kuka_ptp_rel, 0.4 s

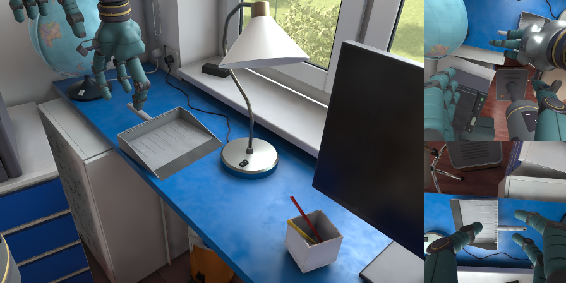R joints -5 66 30 91 -61 55 -15, 658 139 173, 0 1 -100, 12 99 1, 185, tips 0 -50 231, 37 62 234, 0 163 206, -37 62 234. L joints -5 15 -8 117 -24 49 103, 559 284 400, 0 0 -100, 0 -100 0, 202, tips 0 120 232, 37 -117 234, 0 -117 234, -37 -117 234. Torso joints 242. Camera 73 -682 706, 62 52 -59, 64 -77 0

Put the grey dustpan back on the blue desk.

END
